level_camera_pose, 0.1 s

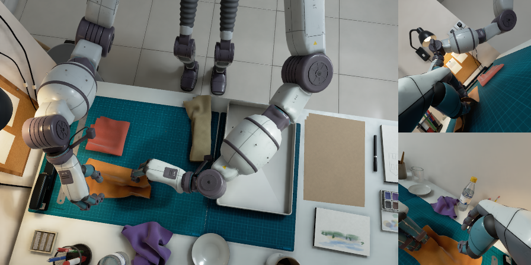R -304 918 101, 21 98 0, 3 0 -100, 30, tips 21 33 153, 30 83 154, 6 83 154. L -181 989 145, -65 76 -7, 74 61 -29, 1, tips 21 -47 153, 29 -68 155, 6 -70 155. Base. Camera 1038, 1 96 29, 100 -1 0
R424730275521598500503500400030t500500500i500500500m500500500 L455747286435576493574561471001t500500500i500500500m500500500 B500500500

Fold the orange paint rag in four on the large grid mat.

R424730275520598500503500400030 L455747287435575492574561472000t500495500i500507500m500506500
